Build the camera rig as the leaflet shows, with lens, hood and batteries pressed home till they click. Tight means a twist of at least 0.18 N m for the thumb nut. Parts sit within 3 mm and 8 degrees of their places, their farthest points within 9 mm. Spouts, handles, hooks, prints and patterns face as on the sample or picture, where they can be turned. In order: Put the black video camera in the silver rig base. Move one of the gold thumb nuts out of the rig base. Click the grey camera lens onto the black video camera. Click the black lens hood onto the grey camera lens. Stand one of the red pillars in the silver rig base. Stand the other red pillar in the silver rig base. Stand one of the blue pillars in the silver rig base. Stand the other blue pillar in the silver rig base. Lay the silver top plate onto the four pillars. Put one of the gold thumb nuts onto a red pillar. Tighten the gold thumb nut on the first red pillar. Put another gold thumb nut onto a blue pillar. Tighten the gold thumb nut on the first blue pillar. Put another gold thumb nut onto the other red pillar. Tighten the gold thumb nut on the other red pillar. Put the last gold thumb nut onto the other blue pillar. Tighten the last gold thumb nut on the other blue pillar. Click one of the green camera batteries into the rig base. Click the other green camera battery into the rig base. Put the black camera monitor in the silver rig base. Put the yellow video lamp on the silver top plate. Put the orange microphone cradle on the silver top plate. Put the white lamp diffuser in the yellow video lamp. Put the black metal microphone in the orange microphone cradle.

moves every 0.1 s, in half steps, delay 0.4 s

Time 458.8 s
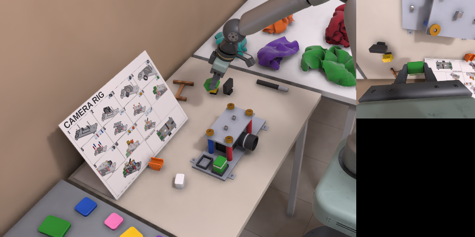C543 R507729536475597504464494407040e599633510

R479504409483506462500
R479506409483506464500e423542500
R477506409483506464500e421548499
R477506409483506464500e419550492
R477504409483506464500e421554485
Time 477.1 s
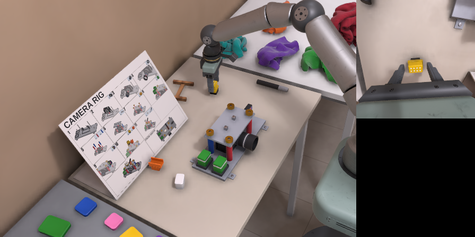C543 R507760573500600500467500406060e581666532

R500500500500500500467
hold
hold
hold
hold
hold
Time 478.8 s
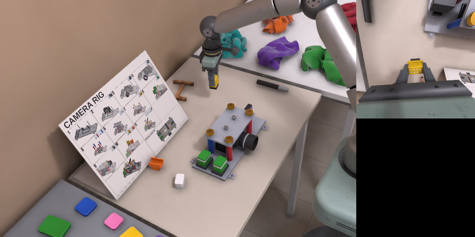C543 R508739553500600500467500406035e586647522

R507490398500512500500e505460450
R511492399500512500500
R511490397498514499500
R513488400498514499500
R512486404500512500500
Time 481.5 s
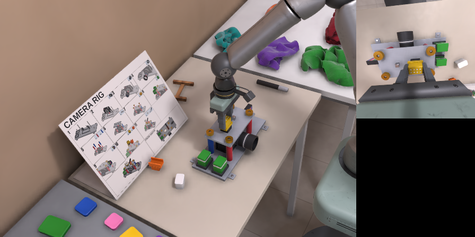C543 R514737494500600500446500416035e588626494

R500518500
R500504500
R500500500
R500500500501500498510
R500500500500500500509
R500502500
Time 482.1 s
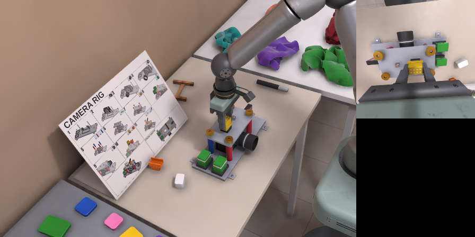C543 R514737494500600500446500416035e588626493

hold
hold
hold
R500482500
R496464499
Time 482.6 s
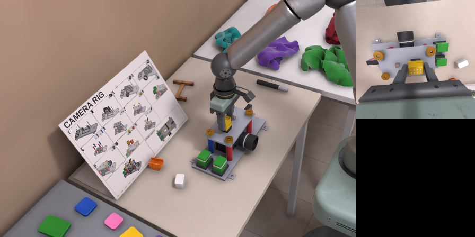C543 R514737494500600500446500416044e588626493

R476446498
R448440494
R425464488501494498500e457524521
R412496482501490498500
R403520482500488500500
R404528478499488502500
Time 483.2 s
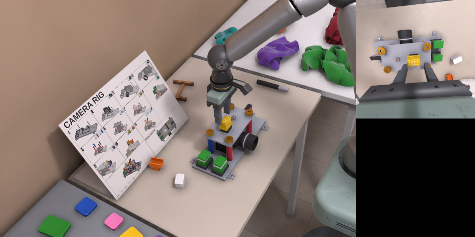C543 R508726493500600500446500416044e588625491

R406534479499488502500
R411540478500486500500
R413548476500486500500
R416552475501488502500
R420556474501488502500
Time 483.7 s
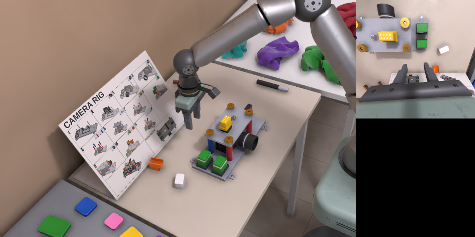C543 R483730487500600500455500410044e567639497

R426558476499488502500e433576488
R439560481499490502500e443572489
R454554485502492501500
R475540491
R490528497499498502500
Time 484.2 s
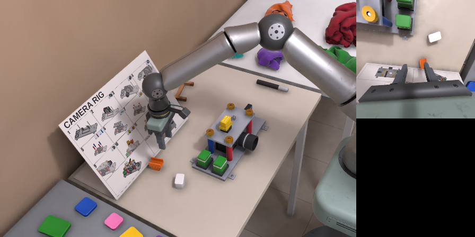C543 R460745480501600500467500406044e545659494

R498514501
R500506500
hold
hold
hold
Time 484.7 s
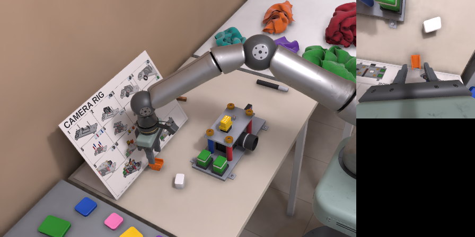C543 R454755478500600500471500404044e539668492

R500510500500502500500
R500522500
R501532498500502500500
R501536498
R500528500
R499516502
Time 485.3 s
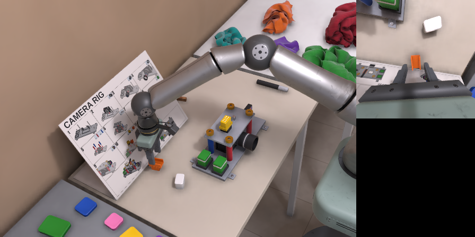C543 R454756478500600500470500405044e538669492

R500508500
R500506500
hold
hold
R500500500500500500475
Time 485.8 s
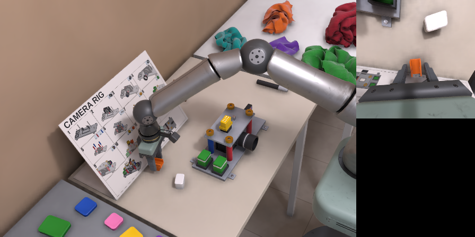C543 R454763478500600500469500405044e537672492

hold
hold
hold
hold
hold
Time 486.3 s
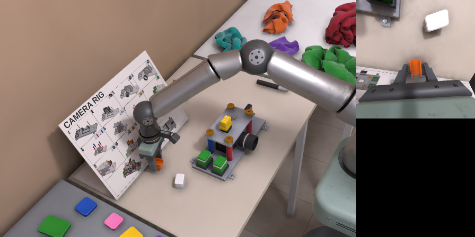C543 R454764478500600500469500405027e537672492

R500484500
R502462501
R512434508
R525416513e534448513
R533406517e541442515
R536410518e544442512
R547416519e551442512
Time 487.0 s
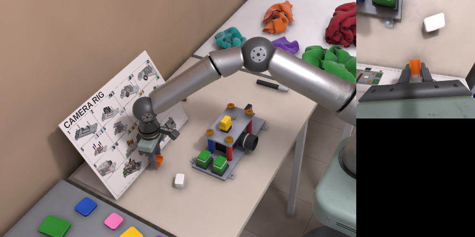C543 R455756478500600500469500405027e540667492

R558424524e561438512
R571438530500508500500e569436513
R581454530501514498500e575438512
R589470532499514498500e578442509
R592482535498514499500e580444503
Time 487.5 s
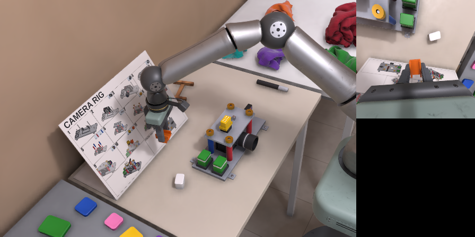C543 R467732484499600500469500405027e554650496

R594488534500514500500e580448497
R594490534501514498500
R592490533501514498500
R594492534500514500500
R591508533498512499500
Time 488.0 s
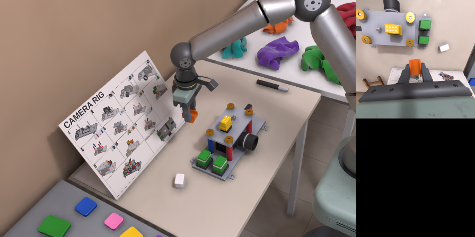C543 R491724494499600500457500410027e576633498

R581526530498508499500
R560540525501504498500
R541542515
R521538508
R507528504
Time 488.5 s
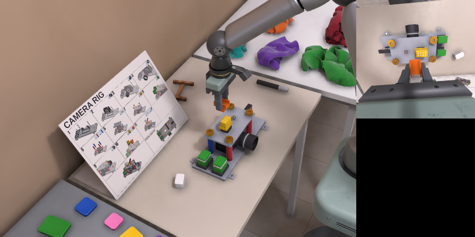C543 R516725503500600500447499415027e595623492

R500514500
Re502504507
hold
hold
hold
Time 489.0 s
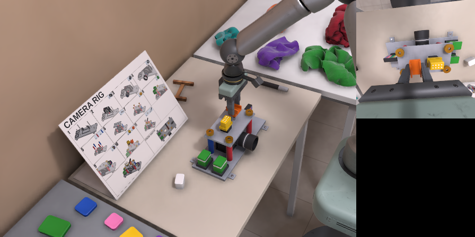C543 R522734506500600500446500416027e595624494

R500508500
R502516501
R500518500
R500514500
R500516500
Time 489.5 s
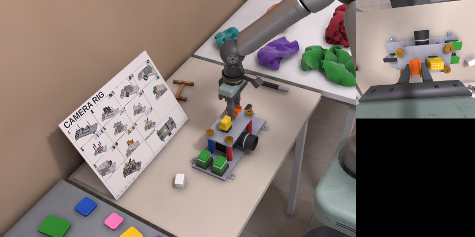C543 R522735506500600500446500416027e595624495

R500520500
R500524500
R500524500
R502528501
R502534501
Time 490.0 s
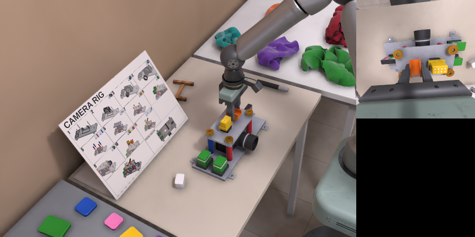C543 R522739506500600500446500416027e593626497

R502532501
hold
hold
hold
R502512501
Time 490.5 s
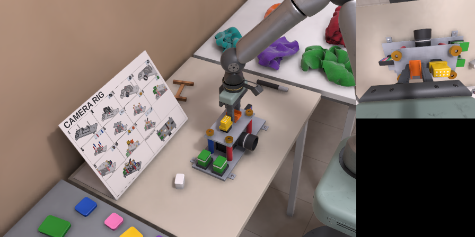C543 R522741506500600500446500416028e592627498

R502504501
R502502501
R502500501498500499510
R502500501498500499509
R500500500500500500500
hold
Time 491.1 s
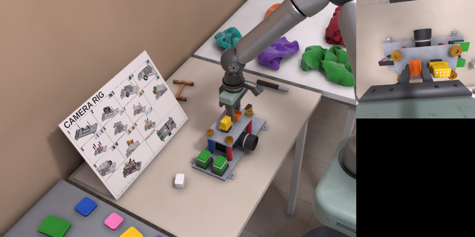C543 R522742506500600500446500416027e592627497

hold
hold
R500484500
R498462499
R487436501
R474424497e514486481
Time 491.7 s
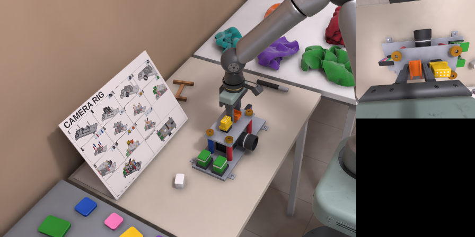C543 R522742506500600500446500416036e592627497

R455444473500494500500e491498494
R441474449500488500525
R434500430500484500500
R438514423500482500500
R439520421500480500500
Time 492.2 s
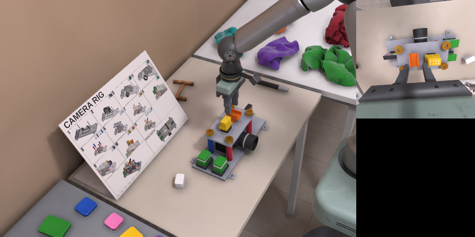C543 R518727505500600500447500415036e595624493

R439520419500480500500e436530505
R439524421500482500500
R438530425500482500500
R436540431499480502500
R437552441499480502500
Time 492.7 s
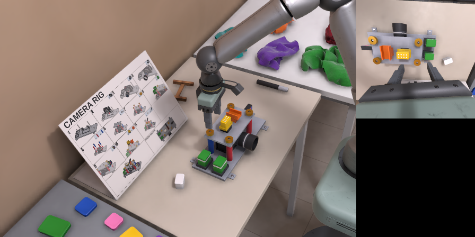C543 R501729484500600500462500408061e579630493

R439562450500480500500
R443570459500482500500e428564497
R453568468499486502500
R466562478499488502500
R482546489
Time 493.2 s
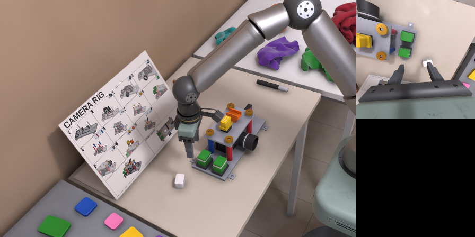C543 R484740465500600500479500402061e558642491

R492530498
R498514499
R501504498
hold
hold
